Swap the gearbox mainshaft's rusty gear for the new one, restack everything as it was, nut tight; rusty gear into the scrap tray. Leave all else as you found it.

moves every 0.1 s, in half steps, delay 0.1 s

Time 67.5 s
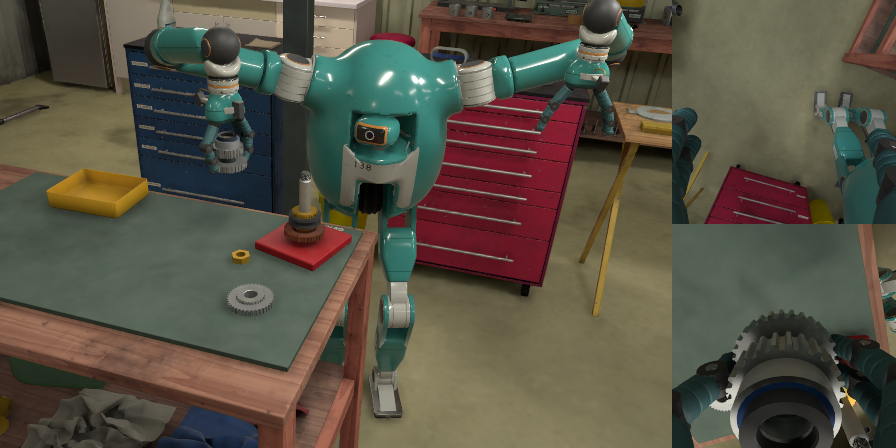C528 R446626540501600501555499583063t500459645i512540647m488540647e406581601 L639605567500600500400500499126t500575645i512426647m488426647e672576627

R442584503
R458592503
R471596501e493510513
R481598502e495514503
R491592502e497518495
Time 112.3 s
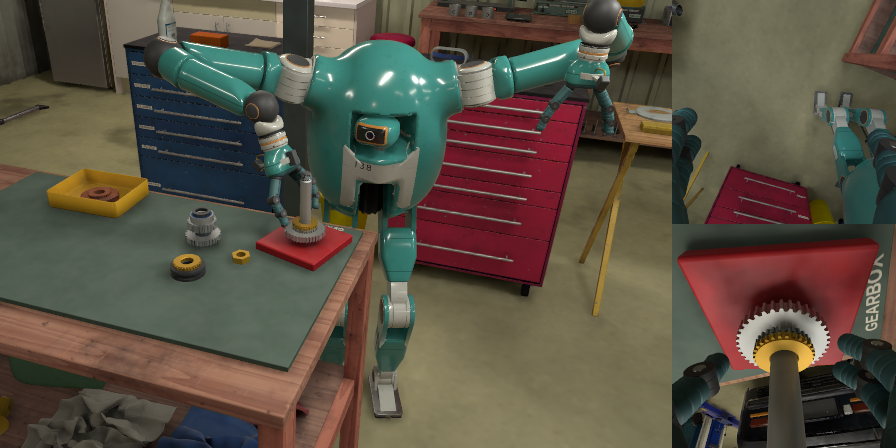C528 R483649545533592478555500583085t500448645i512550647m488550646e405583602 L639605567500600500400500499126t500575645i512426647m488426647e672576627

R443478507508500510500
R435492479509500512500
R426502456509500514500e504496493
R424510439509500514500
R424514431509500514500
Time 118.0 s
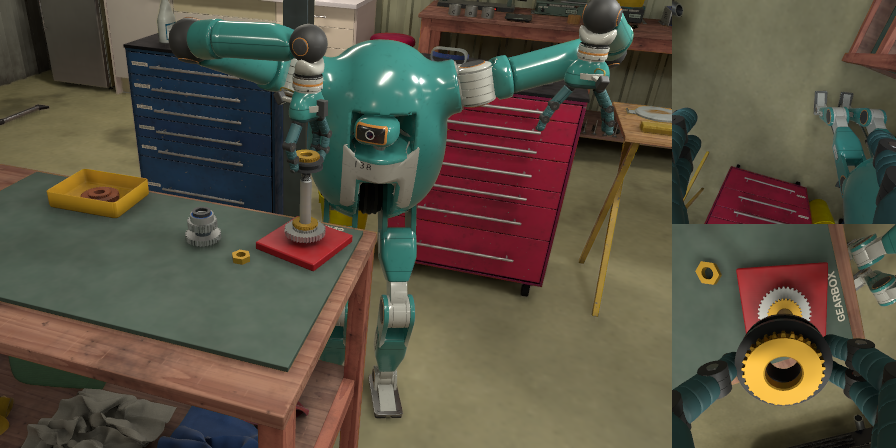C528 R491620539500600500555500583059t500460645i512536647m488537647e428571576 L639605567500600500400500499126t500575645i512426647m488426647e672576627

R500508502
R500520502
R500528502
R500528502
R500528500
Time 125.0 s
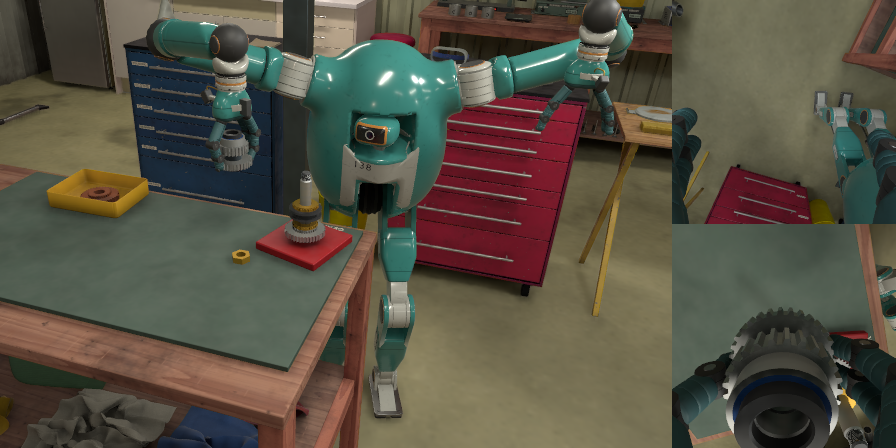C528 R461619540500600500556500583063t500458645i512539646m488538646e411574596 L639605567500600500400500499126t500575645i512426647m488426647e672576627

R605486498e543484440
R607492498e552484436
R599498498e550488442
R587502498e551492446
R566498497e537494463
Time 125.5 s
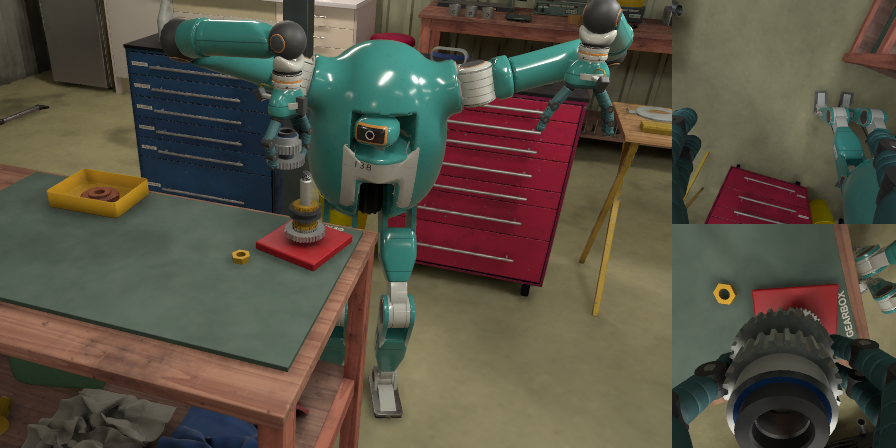C528 R487619539499600500556500583063t500458645i512539646m488538646e424571579 L639605567500600500400500499126t500575645i512426647m488426647e672576627

R545498500e528494476
R520496501e510496492
Re505498497
hold
hold
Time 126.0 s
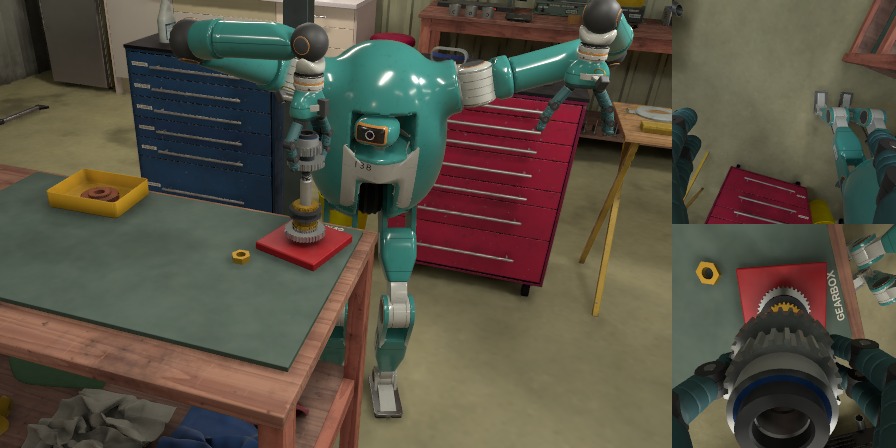C528 R491619539500600500556500583063t500458645i512539646m488538646e428571576 L639605567500600500400500499126t500575645i512426647m488426647e672576627

hold
hold
R501508502
R501520502500500498500
R500526502
R500526500
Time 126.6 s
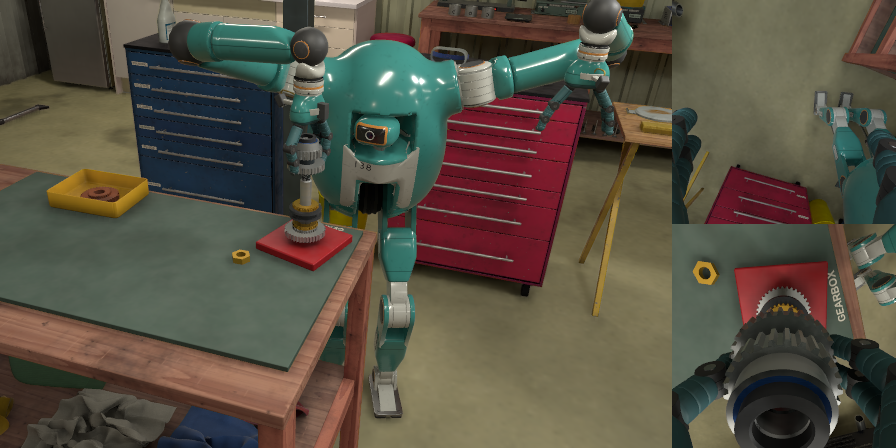C528 R492624539500600500556500583063t500458645i512539646m488538646e427573576 L639605567500600500400500499126t500575645i512426647m488426647e672576627

R500526500
R502526500
R501526502e500504498
R500526502e498506500
R500526502e499508498
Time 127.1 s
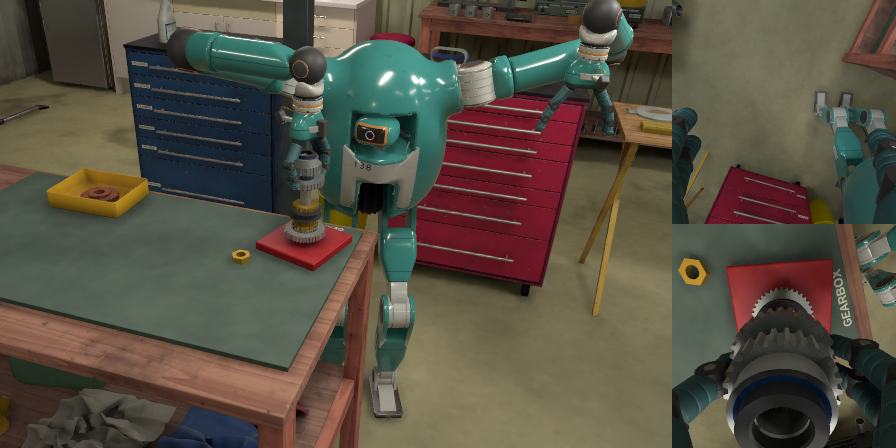C528 R492632539500600500556500583063t500458645i512539646m488538646e427575575 L639605567500600500400500499126t500575645i512426647m488426647e672576627

R501528502e499508498
R500526502
R500522502
R500528502
R500526500
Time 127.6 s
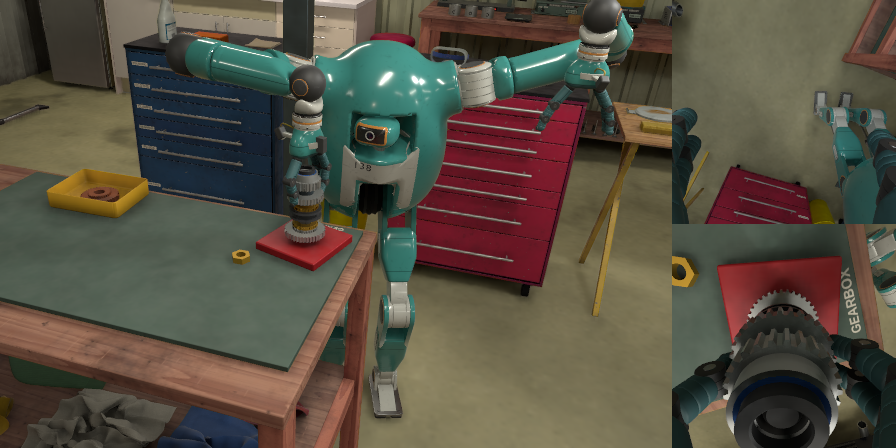C528 R492641539500600500556500583063t500458645i512539646m488538646e426579574 L639605567500600500400500499126t500575645i512426647m488426647e672577627

R500526502
R500526502
R500516502
R500510502
hold
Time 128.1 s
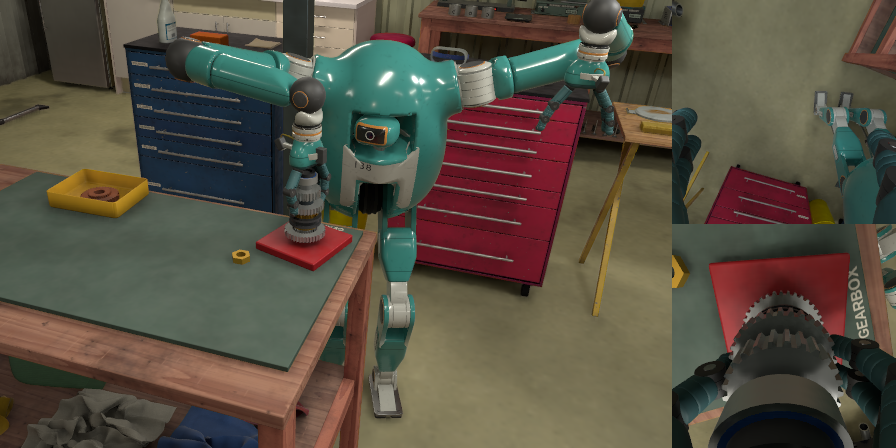C528 R492645539501600500556500583063t500458645i512539646m488538646e426580574 L639605567500600500400500499126t500575645i512426647m488426647e672576627

hold
R500508502t500521497i500484498m500483498
R500504500t500499500i500499500m500499500
R500502500t500499500i500501500m500501500
R500500502t500498500i500503500m500503500
R488496507t500497500i500503500m500503500
R474488516t500496500i500506500m500507500
R454480530
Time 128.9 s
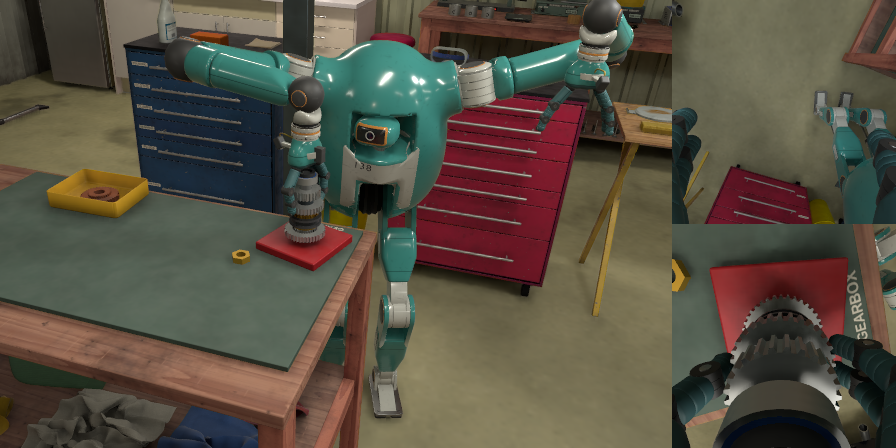C528 R489644541500600500556500583073t500453645i512543646m488543646e424580576 L639605567500600500400500499126t500575645i512426647m488426647e672577627

R441474540t500499500
R437474541t500501500
R442480536500496500500
R450490519502486500500
R459502499502474500500
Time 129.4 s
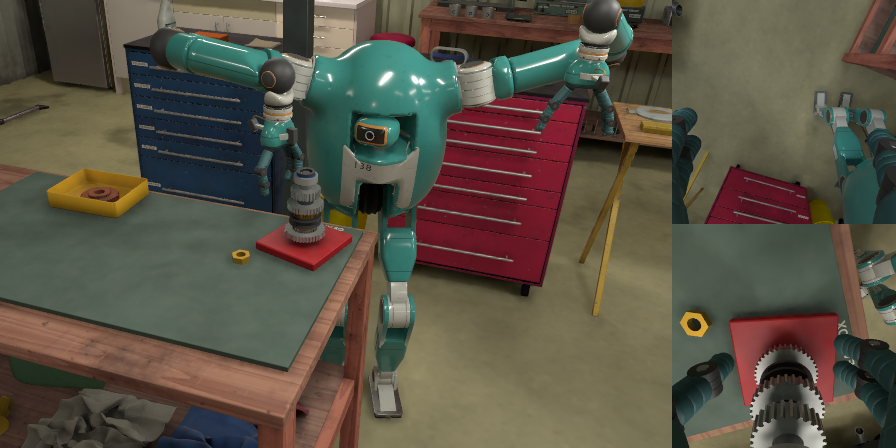C528 R473638550501600500549499587077t500452645i512546646m488547646e412578592 L639605567500600500400500499126t500575645i512426647m488426647e672577627

R461518473500456502500e491506510
R461532454500438502500e499510496
R465542438500426500500e504516482
R469550431500420500500
R471550430498416501500
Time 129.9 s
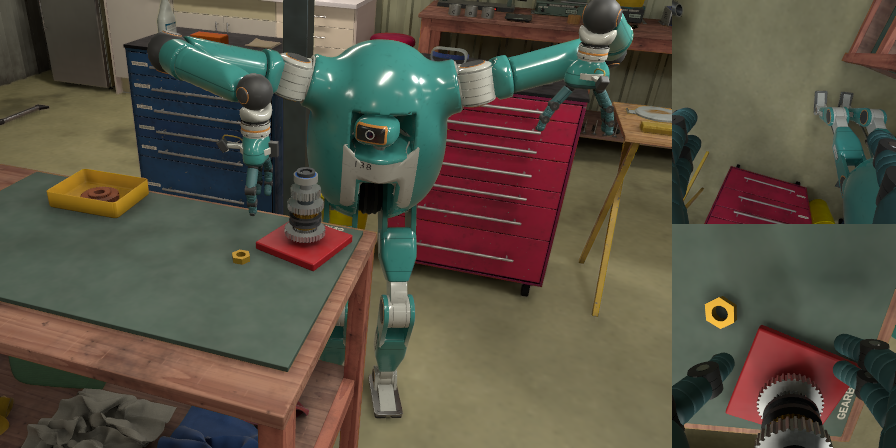C528 R464647537500600501496499600077t500452645i512546646m488547646e412582590 L639605567500600500400500499126t500575645i512426647m488426647e672576627

R474554434498414500500
R476552443498420500500
R480552452498428501500
R488544471498444501500
R493532486498460500500
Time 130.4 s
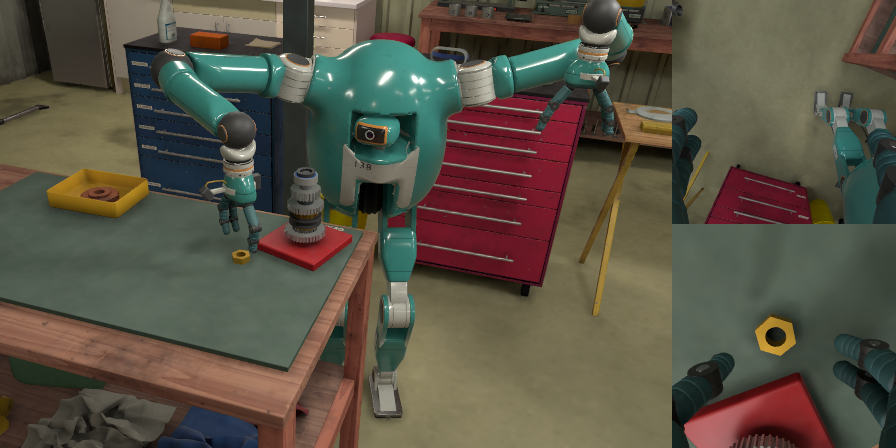C528 R458661523500600500434500575077t500452645i512546646m488547646e415590582 L639605567500600500400500499126t500575645i512426647m488426647e672576627

R497516495500480500500
hold
hold
hold
R502506499498502500500t500509500i500491500m500491500e502494499
R502514499498504500500t500512500i500488500m500488500
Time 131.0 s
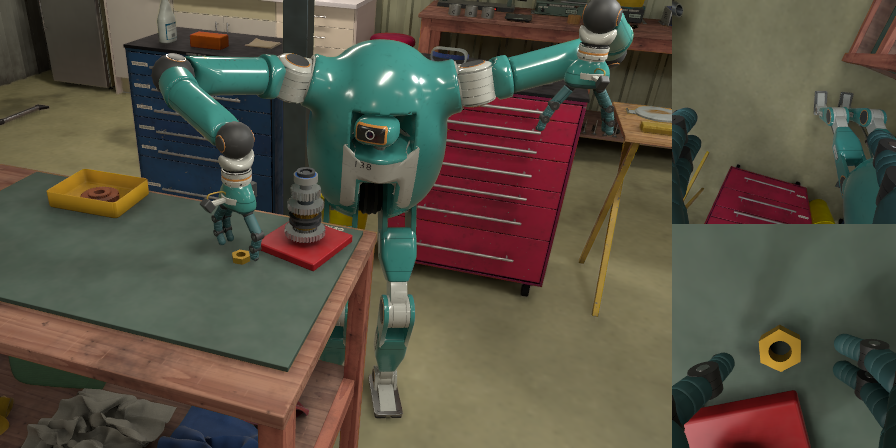C528 R458664522500600500428500569074t500454645i512545646m488545646e415591582 L639605567500600500400500499126t500575645i512426647m488426647e672576627

R502518499498506500500t500512500i500488500m500488500
R502520499t500512500i500488500m500488500
R502514499500502500500t500511500i500488500m500488500
R500508500t500511500i500488500m500488500
R500504500t500508500i500493500m500492500
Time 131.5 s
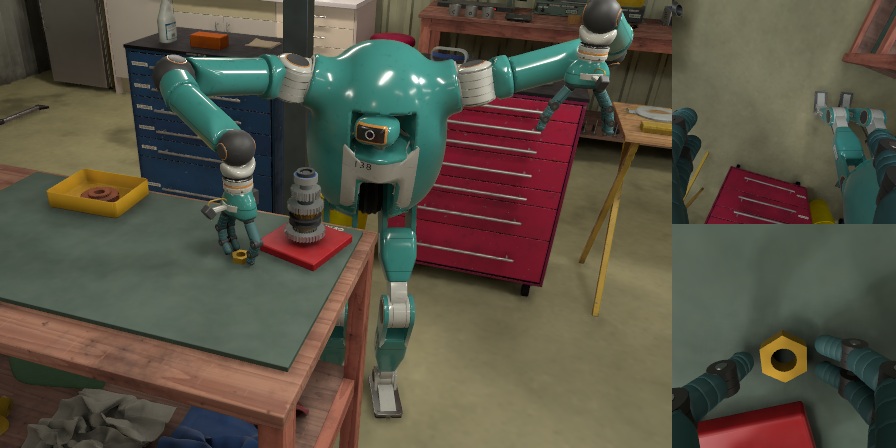C528 R458667522500600499430501571040t500471645i512528647m488528647e416592581 L639605567500600500400500499126t500575645i512426647m488426647e672576627

Rt500504499i500497499m500497499
Rt500509497i500493498m500494498
Rt500515495i500489497m500489497
Rt500515495i500488497m500489497
R500498500500498500500t500515495i500488497m500488497
R500488500500494500500i500488497
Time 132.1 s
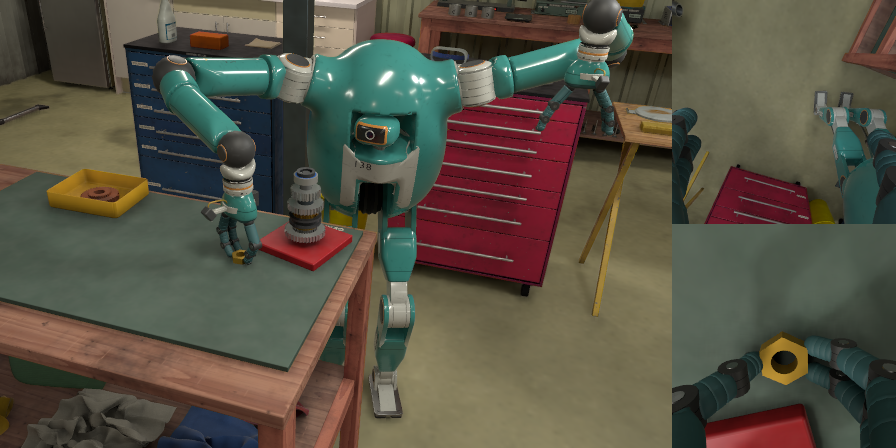C528 R458668522500600499430500571030t500476645i512523646m488523646e416592581 L639605567500600500400500499126t500575645i512426647m488426647e672576627

R500474500500490500500t500515495
R500452500500480500500
R502430500500468500500
R502408500500456500500
R505398503500450500500
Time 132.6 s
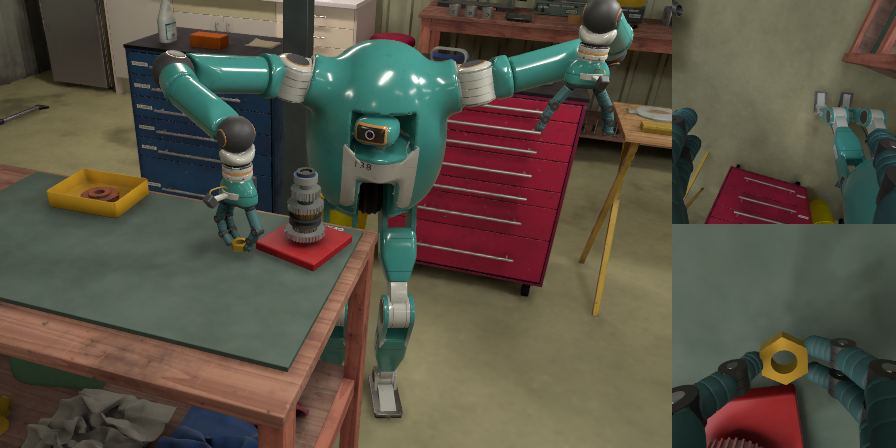C528 R459653522500600499414501552030t500476645i512523646m488523646e415587583 L639605567500600500400500499126t500575645i512426647m488426647e672576627

R511392507500444502500
R517396508500442502500
R526398512500440500500e513464497
R535410518502440500500e516466493
R544430523502442500500e519476488
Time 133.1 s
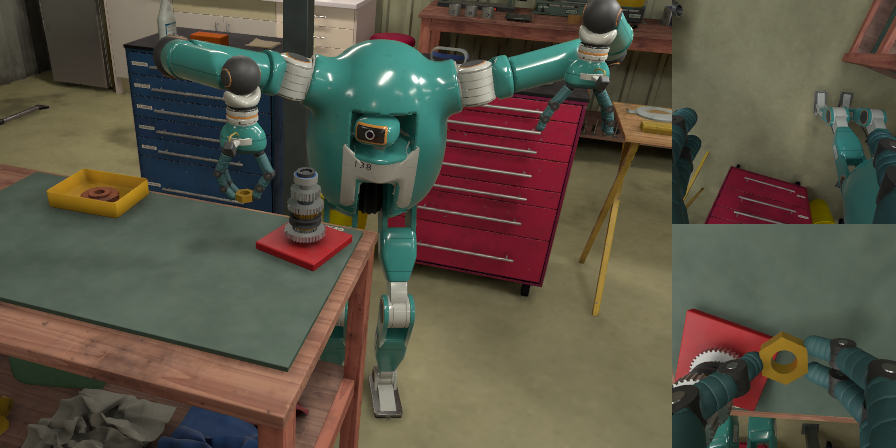C528 R463627525500600499400500505030t500476645i512523646m488523646e418578583 L639605567500600500400500499126t500575645i512426647m488426647e672576627

R553450527500448500500e517484490
R564474533500452500500e518488486
R571492537500456500500e521492480
R577502538500458500500e524494477
R577508538500460500500
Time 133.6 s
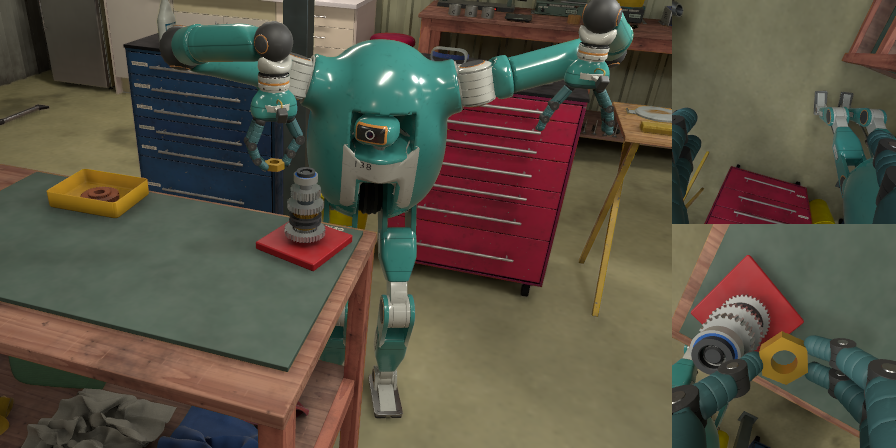C528 R480618533500600499409500458030t500476645i512523646m488523646e424575578 L639605567500600500400500499126t500575645i512426647m488426647e672576627

R558506532500470500500
R540502522502480500500
R520500511502490499500
hold
hold
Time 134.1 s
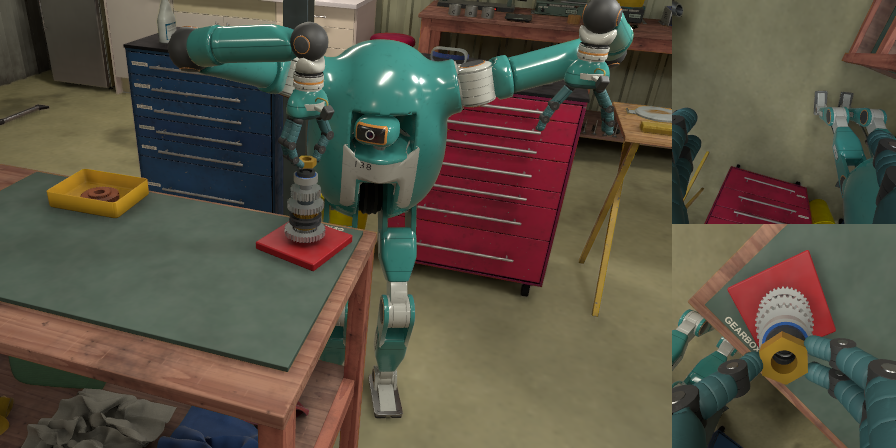C528 R492619540500600500420500440030t500476645i512523646m488523646e428575574 L639605567500600500400500499126t500575645i512426647m488426647e672576627

hold
R499510498
R497518497
R497518497
R498512500
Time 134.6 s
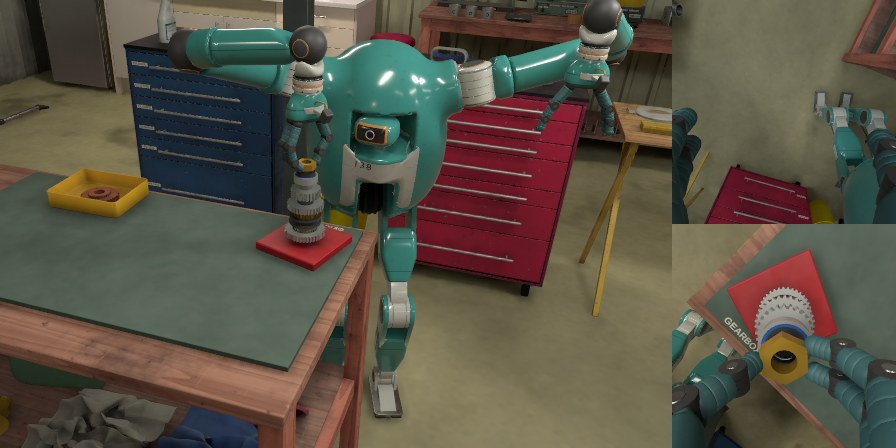C528 R491622539500600500420500440030t500476645i512523646m488523646e427576574 L639605567500600500400500499126t500575645i512426647m488426647e672576627

hold
R500504500
hold
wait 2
Rt500508498i500494498m500494498
R500502500500498502500t500499500i500499500m500499500
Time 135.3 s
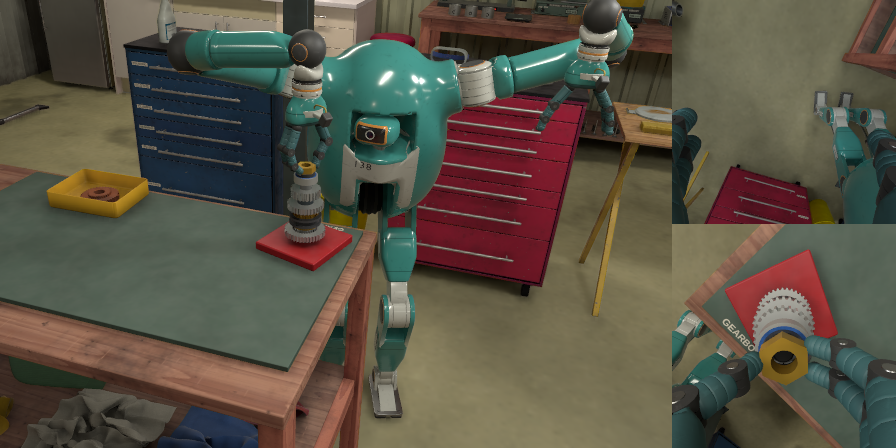C528 R491622539500600500420500440030t500476645i512524646m488524646e427576574 L639605567500600500400500499126t500575645i512426647m488426647e672576627

Rt500498500i500501500m500501500
R500502500500500500500t500497500i500503500m500503500
R498504500t500497500i500504500m500504500
R498506500t500492500i500508500m500508500
R500516500t500485500i500516500m500515500
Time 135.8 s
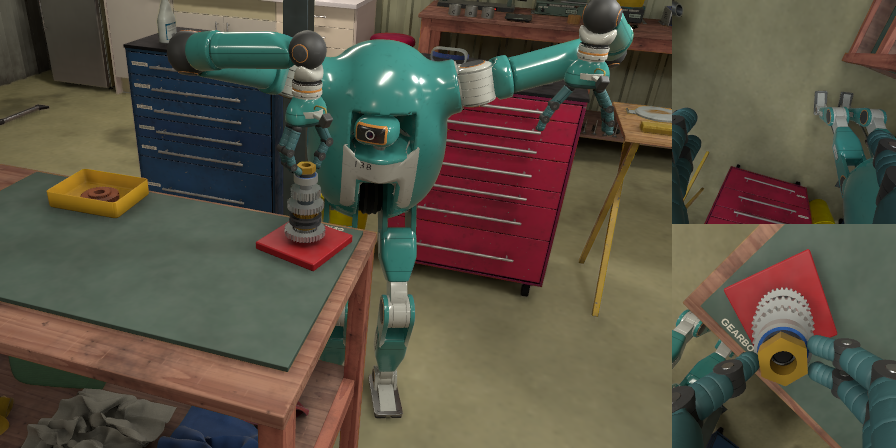C528 R491624539500600499420500440044t500469645i512530647m488530646e427577574 L639605567500600500400500499126t500575645i512426647m488426647e672576627

R500528500t500479500i500521500m500521500
R500544500i500517500
R500558500t500490500
R500566500e495522497
R500564502m500502500e497518497
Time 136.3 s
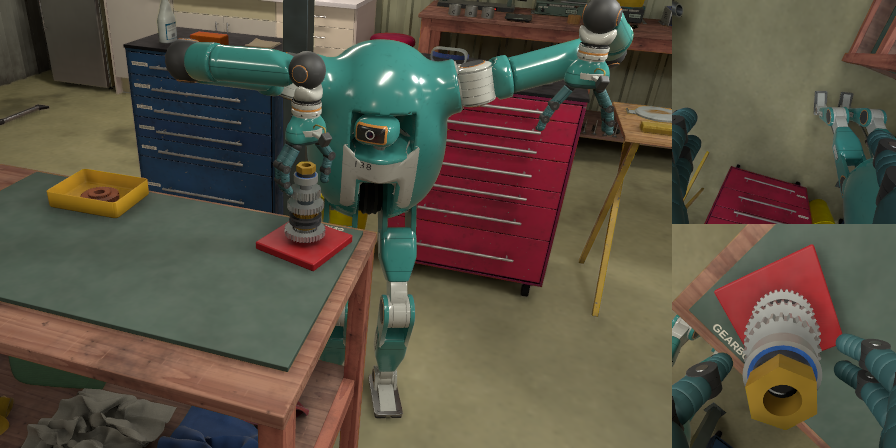C528 R491636539500600500420500440081t500450645i512548647m488548646e425582574 L639605567500600500400500499126t500575645i512426647m488426647e672576627

R500550502
R500534500
R500516500
hold
R500500500
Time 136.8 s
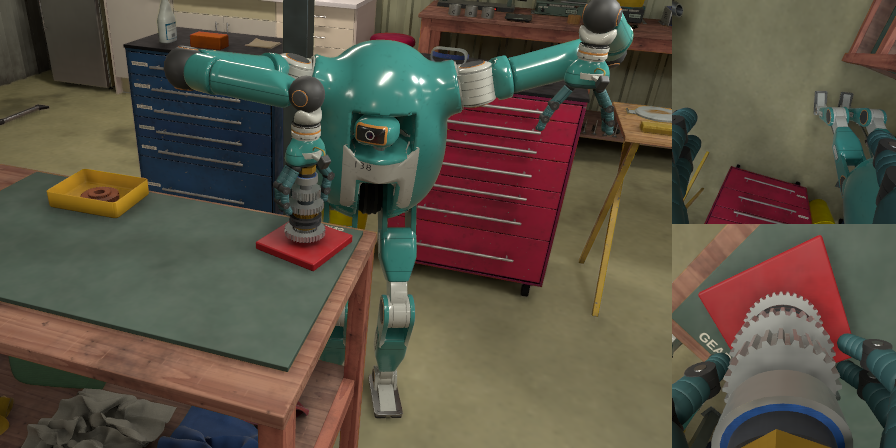C528 R491644539500600499420500440082t500450645i512549647m488549647e425585573 L639605567500600500400500499126t500575645i512426647m488426647e672576627

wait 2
R500506500
R500512500
R500510500
R500506500
R500510500
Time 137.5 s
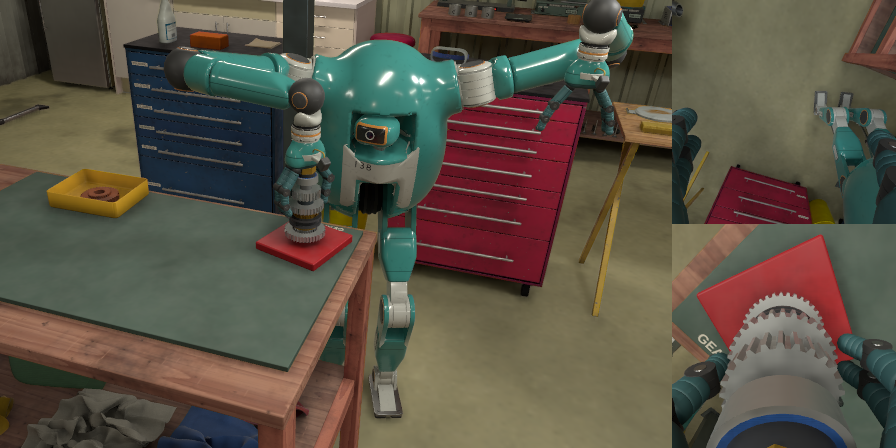C528 R491645539500600499420500440082t500450645i512549647m488549647e425585573 L639605567500600500400500499126t500575645i512426647m488426647e672576627

R500512500
R500510502
R497510503
R495510503
R495510505
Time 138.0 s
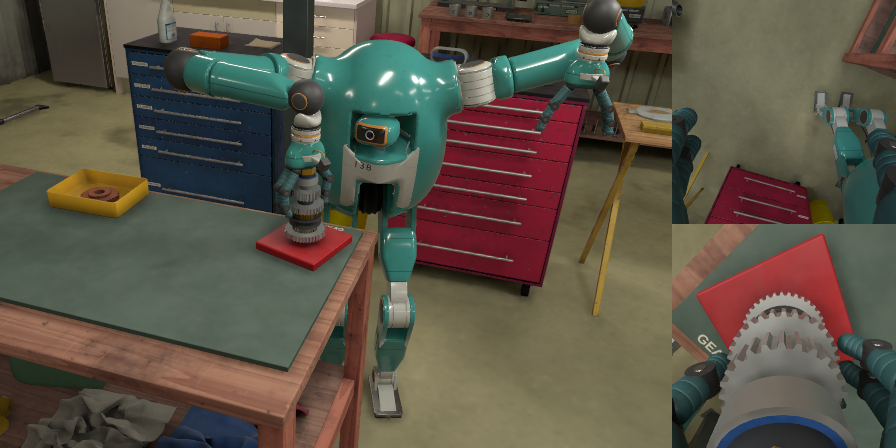C528 R491646539500600499420500440082t500450645i512549647m488549647e424586573 L639605567500600500400500499126t500575645i512426647m488426647e672576627

hold
hold
hold
R498514501
R498522501
R497528503502482500500
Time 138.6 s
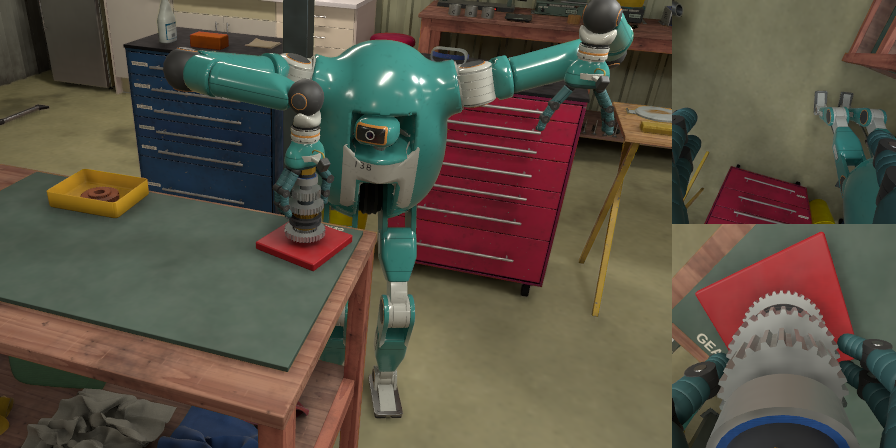C528 R491647540500600499421499439082t500450645i512549647m488549647e424586573 L639605567500600500400500499126t500575645i512426647m488426647e672576627

R497528503502450500500
R495530503501426502500
R495530503501418502500
R497530503501418502500
R497530503501418502500
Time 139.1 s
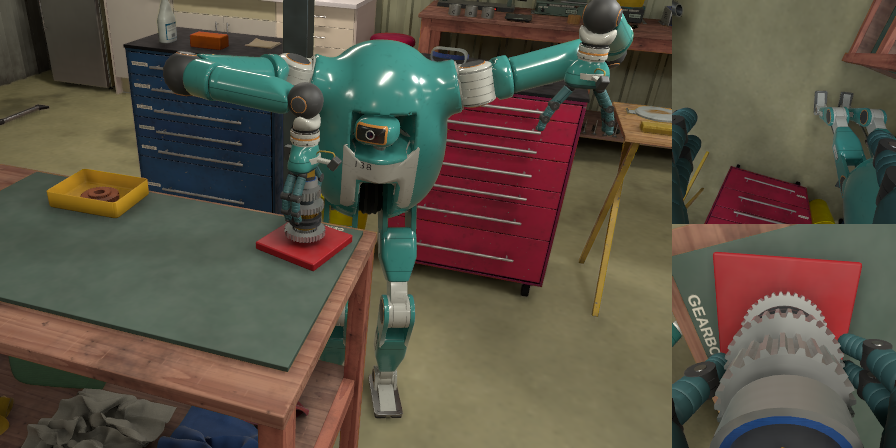C528 R491648539500600499470499405082t500450645i512549647m488549647e424588573 L639605567500600500400500499126t500575645i512426647m488426647e672576627

R497530505501418502500
R497532503501416502500
R497534503501416502500
R497534503501416502500
R497536503503416503500
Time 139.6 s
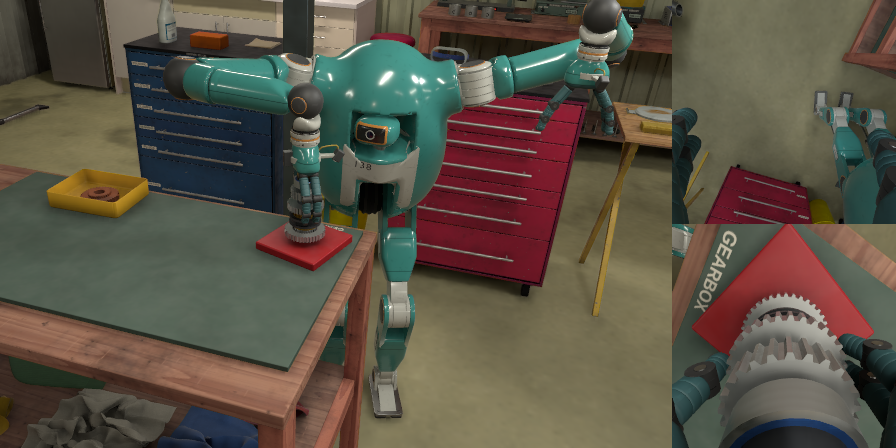C528 R491648539501600498544498410082t500450645i512549647m488549647e424591573 L639605567500600500400500499126t500575645i512426647m488426647e672576627

R497536503503416503500
R495536505501434502500
R495536505501468502500
R495536505503490503500
hold
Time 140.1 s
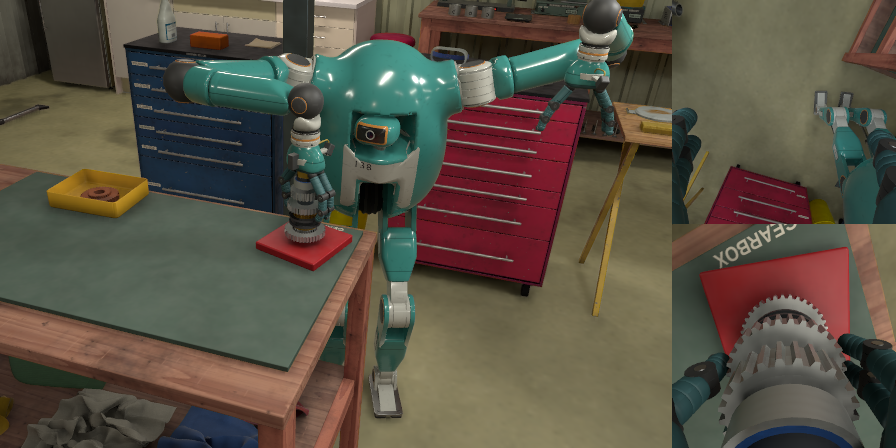C528 R491648539501600499578499438082t500450645i512549647m488549647e424592572 L639605567500600500400500499126t500575645i512426647m488426647e672576627

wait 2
R495534503
R495534503502510500500
R495536503502532500500
R495536503503546503500
R495536505504552501500
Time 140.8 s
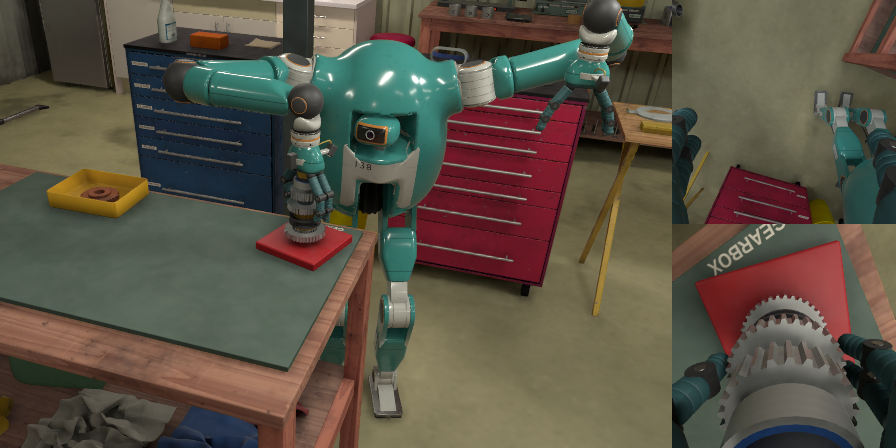C528 R491648540500600499560499420082t500450645i512549647m488549647e424592572 L639605568500600500400500499126t500575645i512426647m488426647e672576627

R495536503504552501500i500501500
R493536503504554501500
R493534503502554500500
R493536503504554501500
R493536503504554501500
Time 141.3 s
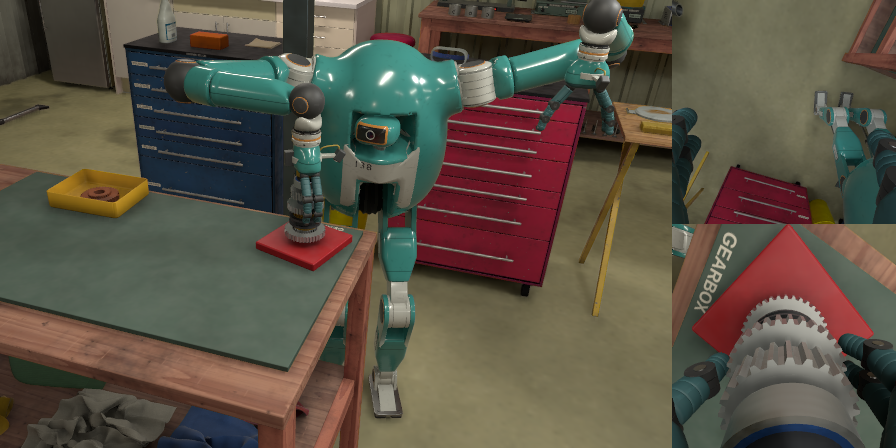C528 R491648540500600498520498402082t500450645i512549647m488549647e424592572 L639605567500600500400500499126t500575645i512426647m488426647e672576627

R493536503504554501500
R491536502504554499500
R491536502502556499500
R491536504502544500500
R491536504504522499500
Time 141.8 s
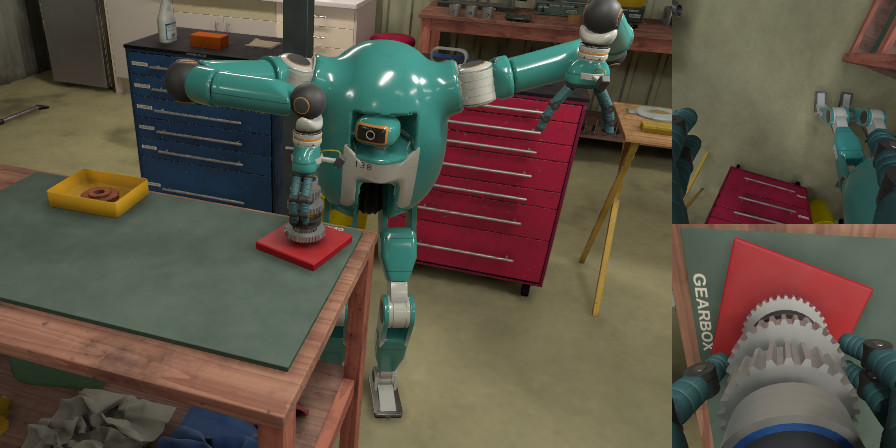C528 R491648539499600498472498404082t500450645i512549647m488549647e424592572 L639605567500600500400500499126t500575645i512426647m488426647e672576627

hold
hold
R491492502t500504500m500496500
R492448500t500512500m500488500
R499412496499500498500m500488500e502456509
